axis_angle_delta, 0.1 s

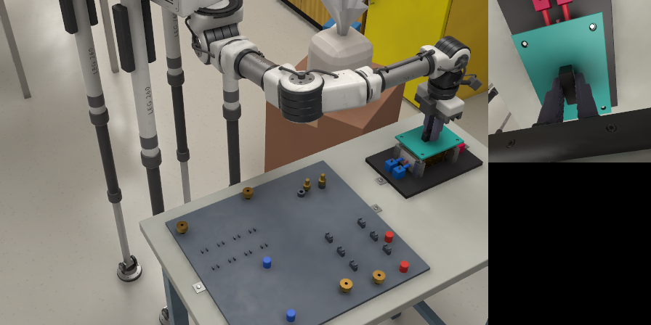R 729 257 91, 0 0 -100, 97 -26 0, 15. Base. Camera 1258 -885 1038, -54 52 -66, 70 72 0

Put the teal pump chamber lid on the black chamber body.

position: 0.0 0.0 -0.5; gripper: 0.0
